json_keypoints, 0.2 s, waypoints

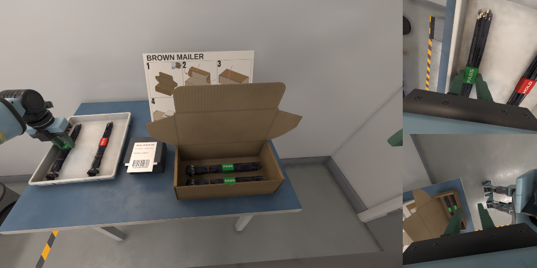R 284 -259 373, 0 0 -100, -100 0 0, 36. L 618 486 21, 1 0 -100, 4 -100 1, 27. Base. Camera 193 -5 526, 66 -4 -75, -6 -100 0
{"right": {"points": [284.3, -259.1, 493.5, 311.8, -259.2, 373.4, 255.8, -259.3, 373.6]}, "left": {"points": [616.6, 487.0, 141.1, 619.1, 463.1, 21.2, 617.2, 509.6, 21.0]}, "base": [0.0, 0.0, 0.000]}

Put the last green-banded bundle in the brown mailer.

{"right": {"points": [285.1, -258.7, 492.7, 312.6, -258.8, 372.6, 256.6, -258.9, 372.9]}, "left": {"points": [616.5, 486.9, 141.2, 618.6, 476.1, 21.2, 617.7, 496.5, 21.1]}, "base": [-0.6, 0.2, 0.000]}
